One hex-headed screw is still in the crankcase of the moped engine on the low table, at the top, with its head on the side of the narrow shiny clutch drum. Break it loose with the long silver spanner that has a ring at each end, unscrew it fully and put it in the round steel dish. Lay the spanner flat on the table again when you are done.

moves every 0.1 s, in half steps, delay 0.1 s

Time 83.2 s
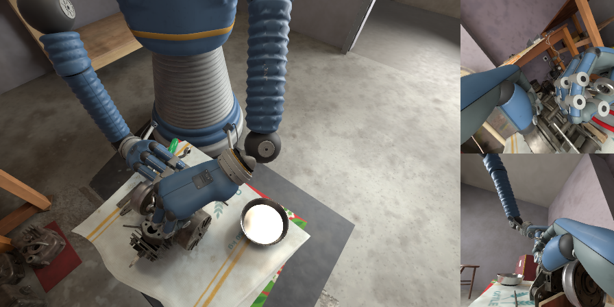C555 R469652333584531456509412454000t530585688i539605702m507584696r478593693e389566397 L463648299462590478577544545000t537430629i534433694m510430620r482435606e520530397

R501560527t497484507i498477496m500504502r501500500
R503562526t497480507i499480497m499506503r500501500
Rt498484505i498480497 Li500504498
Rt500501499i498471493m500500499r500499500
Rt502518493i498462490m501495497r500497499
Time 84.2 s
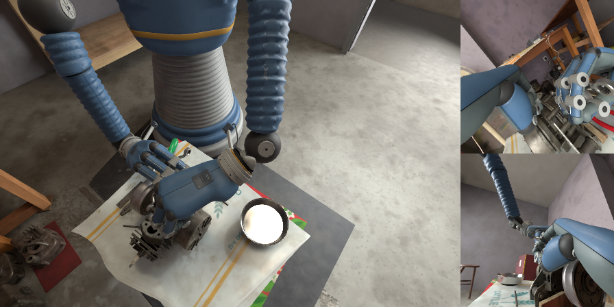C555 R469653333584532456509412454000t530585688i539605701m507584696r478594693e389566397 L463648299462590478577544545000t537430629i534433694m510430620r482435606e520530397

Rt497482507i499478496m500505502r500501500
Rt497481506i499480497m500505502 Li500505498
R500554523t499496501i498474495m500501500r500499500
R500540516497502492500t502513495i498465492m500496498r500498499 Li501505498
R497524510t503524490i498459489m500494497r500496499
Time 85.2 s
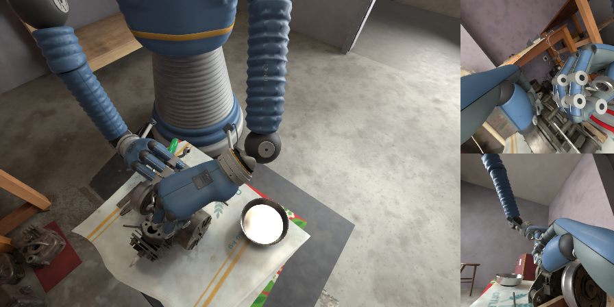C555 R469650333584534457511412453000t529579690i538595701m507584697r478593693e389561394 L463648299462590479577544546000t537430629i534434694m510430620r482435606e520529397

R497484510488500497500t498483505i500495499m500506502r500502501
Rt498485504 Li500503498
Rt500495502i500497499m500502501r500499500
Rt501511497i499490497m500497499
Rt503524491i499484494m500493497r500497499
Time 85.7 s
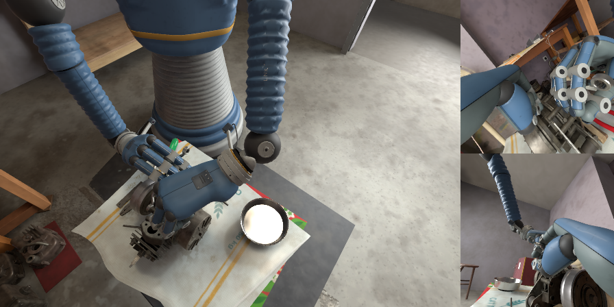C555 R469646333583531455511410458004t526560696i537590700m507590699r478594693e389559393 L463648299462590479577544545000t537430629i534434694m510430620r482435606e520529397

Rt503523491i499484494m500493497r500497499
Rt502513495i500488496m500497499 Li500504499
Rt501506498i500492497m500501501r500499500 Li500504498
Rt500499500i500495499m500502502r500501501
R500508503t500497500i499497499m500503501r500502501 Li500504498
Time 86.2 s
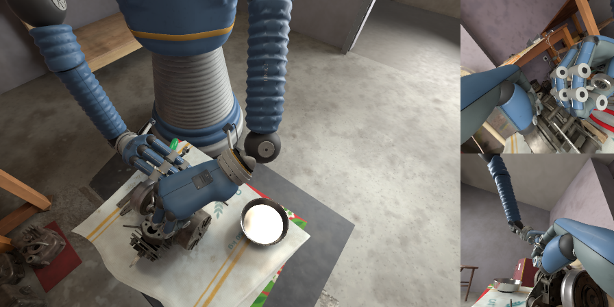C555 R469646333584531455511410459000t527570694i538588699m507585697r478590693e389559393 L463648299462590479577544545000t537430629i534434694m510430620r482435606e520529397

R502506499t500489501i500505500m500509501r500507501
R505502496t499478503i500519502m500517501r500513500
R509500493t499475503i500515501m500517501r500512500
R515498490497500500500i500514500m500512501r500510500
R521496491497498500500t500493501i500506499 Li500504498
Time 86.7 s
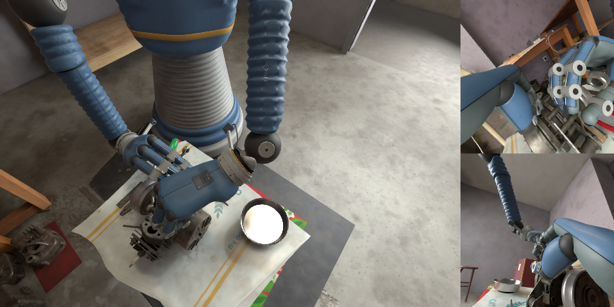C555 R470646333584530455510409459028t526548697i538603701m507602699r478603693e389560393 L463648299461590479577544545000t537430629i534434694m510430620r482435606e520529397

R525496496497496500500r500503500
R524496504496494501500m500501500 Li500503498
R521494511494492499500i500499500
R519494518494490499500t501501500i499499500
R518494519494490499500
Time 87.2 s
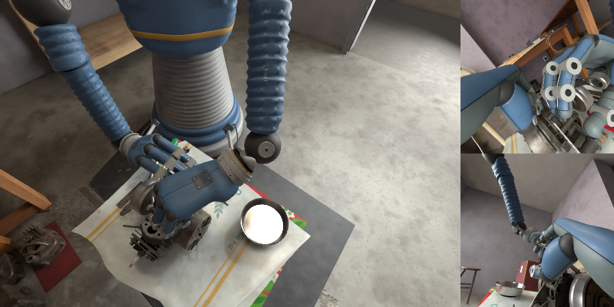C555 R474644333585529457512408462041t526541698i538609700m507608700r478608694e392559394 L463648299462590479577544545000t537430629i534434694m510430620r482435606e520529397

R515498519496492501500 Li500504498
R511500514496494501500
Li501505498
hold
Li501506498
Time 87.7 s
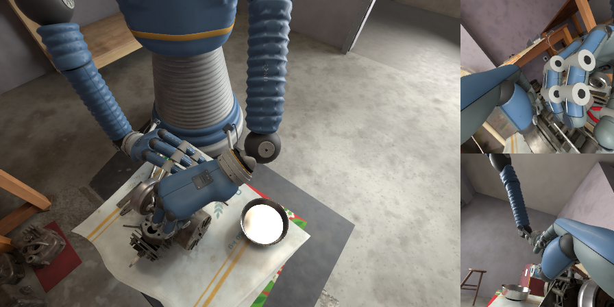C555 R478642337587528460514407466040t526542698i537608700m507608700r478609694e394559394 L463648299461590478577544545000t537430629i534434694m510430620r482435606e520529397

Rt500504500i500494500m500495500r500495500
hold
Rt500504500i500494500m500495500r500495500 Li501505497
Rt500503500i500494500m500495500r500495500 Li500505497
R499504498t500503500i500494500m500495500r500495500 Li500504498
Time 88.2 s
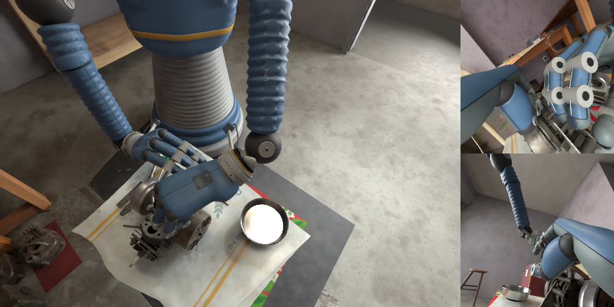C555 R478642337587528460514407466031t527546698i537602700m507603700r478603694e394559394 L463648299462590479578544545000t536431629i534434694m510430620r482435606e520529397

Rt500503500i500494500m500495500r500495500
Rt500504500i500494500m500495500r500495500 Li500503499
Rt500504500i500494500m500495500r500495500
Rt500504500i500498500m500495500r500495500 Li500503498
R499506498t500504500m500495500r500495500 Li500502499
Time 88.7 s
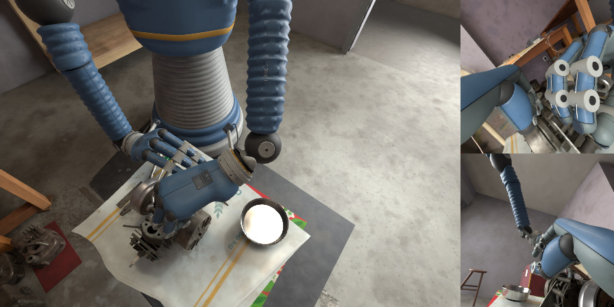C555 R478642337587528460514407466017t527551698i537593700m507594700r478595694e394559394 L463648299462590479578544545000t537430629i534433694m510430620r482435606e520529397

Rt499504500m500495500r500495500
Rt499504500m500495500r500495500
Rt500504500m500495500r500495500
Rt500504500r500496500 Li500501499
Rt500504500
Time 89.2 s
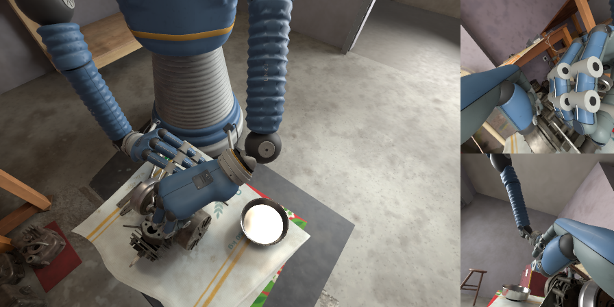C555 R478642337587528460514407466007t526557698i537593700m507586700r478587694e394559394 L463648299462590479578544545000t537430629i533433694m510430620r482435606e520529397

Rt500504500 Li499501499
Rt500504500m500499500
Rt500504500 Li500502499
Rt500501500i500497499r500498500
Rt501508497i500492497m500497498 Li500503499
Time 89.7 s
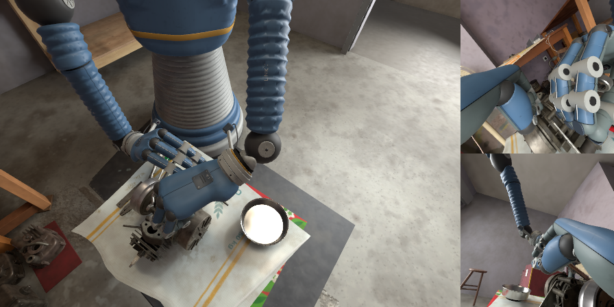C555 R478642337587528460514407466000t527563698i537593700m507584700r478585694e394559394 L463648299462590478577544545000t537430629i534433694m510430620r482435606e520529397

Rt502518493i500487495m500494497r500498500
Rt503526489i499484494m501492496 Li500503499
Rt502518493i499488496m501495498
R500514500t501510496i500492498m500498499
R501524504t500503498i501496499m499500500
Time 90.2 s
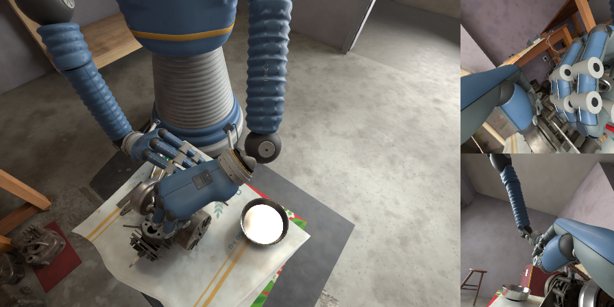C555 R478642337587528460514407466000t527570695i536588699m508580698r478582694e394559394 L463648299462590479578544545000t537430629i534433694m510430620r482435606e520529397

R505538509t499497500i501500500m499502501
R505548513t499493501i500502500m500503501
R507554515t499494502i500499500m500502501 Li500502499
R507558515t500504499i499490498m500499500
R507554515t502518494i499479495m501495498
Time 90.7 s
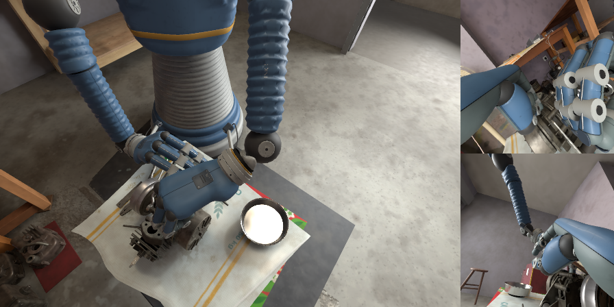C555 R479646338588528461514407466002t526564696i538601702m507583699r478582694e394563396 L463648299462590479578544545000t537430629i533433694m510430620r482435606e520529397

Rt503526490i498471491m501493496
Rt502519493i498472492 Li500502499
Rt500504498i498477494m500496498
Rt498494502i498482496m500499500
Rt497489504i498485497m500501501
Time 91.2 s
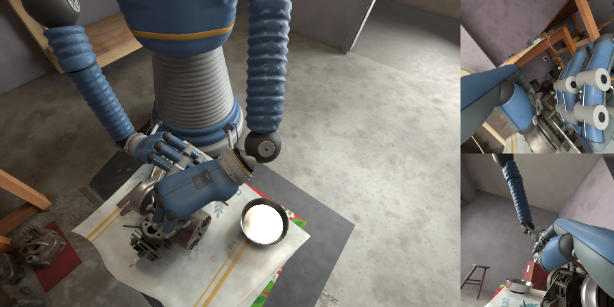C555 R479647338587531461517408464000t529581691i539600701m507580697r478582694e395562395 L463648299462590478578544545000t537430629i533433694m510430620r482435606e520530397

R501546514t497484506i499488498m500503502
R502552516t497485505i499487498m500504502
R502556516
Rt499498500i498480496m500501500 Li500501499
Rt501512496i498472494m500496498
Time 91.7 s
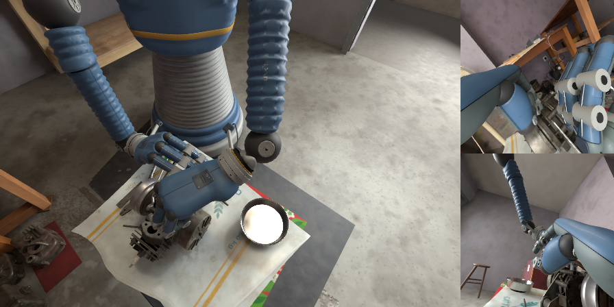C555 R479649339587532461518408464005t527565696i539609703m507583699r478582694e395562396 L463648299462590478578544545000t537430629i533433694m510430620r482435606e520530397

Rt503523491i498465491m500493496
Rt503524491i498464490m501493496 Li500502499
Rt500511496i498470492m501495498 Li500503499
R503546513t498497501i498479495m500499500 Li500504499
Rt497491504i499483497m500501501 Li500504498
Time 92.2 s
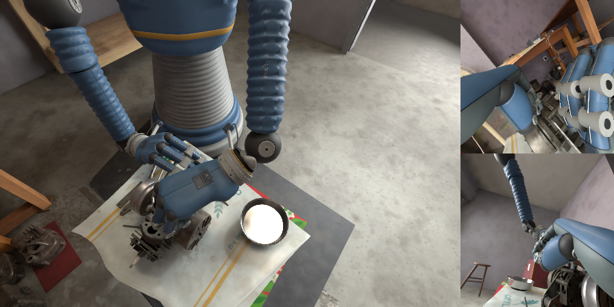C555 R480650339586533461518409464000t530583691i538600701m508579697r478582694e395563396 L463648299462590478577544545000t537430629i533433694m510430620r482435606e520530397

R501542512t497486505i499486498m499503502
R500544513t497483506i499487498m499505502
R500546513
Rt498494502m500502501
Rt501510496i498477494m501497498 Li500504498
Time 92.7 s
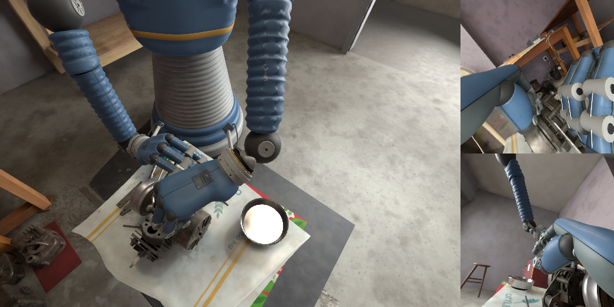C555 R480651340586532461518408465003t527565697i538605703m507583699r478582694e395565397 L463648299462590478577544545000t537430629i534434694m510430620r482435606e520530397

Rt502523491i498470491m501493496
Rt503524490i498469491m501493496
Rt501513495i499476493m500495498 Li501505498
Rt499502499i499482496m500498500
Rt498496501i499486497m500499500 Li501505498
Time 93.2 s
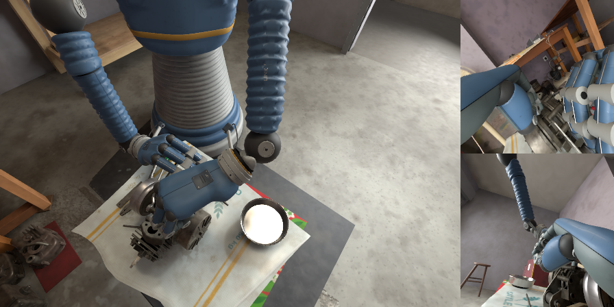C555 R480652340586532461518408465000t529578692i538597700m507580698r478582694e395566398 L463648299462590478577544546000t537430629i534434694m510430620r482435606e520529397

R497534510t497490503i499490498m500502501
R499538511t497486504i499492498m500503501
R499540511
Rt498493502 Li500504498
Rt500505498i499483496m500499499
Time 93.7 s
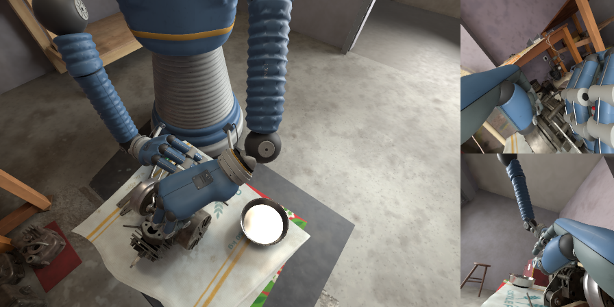C555 R480654340586532461518408465002t527564696i538602701m507583699r478582694e395567399 L463648299462590479577544546000t537430629i534434694m510430620r482435606e520529397

Rt502518494i499477494m500495498
Rt503526490i499472492m501493497 Li500503498
Rt502520492
Rt500509496i499484495m500496498 Li500503499
Rt499502499i499488497m500498499
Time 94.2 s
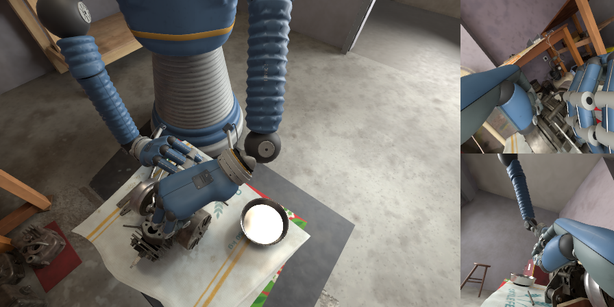C555 R481655341587531461517408465000t528576693i538593700m508581698r478582694e395570400 L463648299462590478577544546000t537430629i534434693m510430620r482435606e520529397

Rt499495501i499492498m500501500
R497522505499500496500t498490503i499496499m500502501
R498526507t498489503i499496499m499503501 Li500503498
R498526507 Li500502499
R497524505498500497500t500505498i499489497m500499499
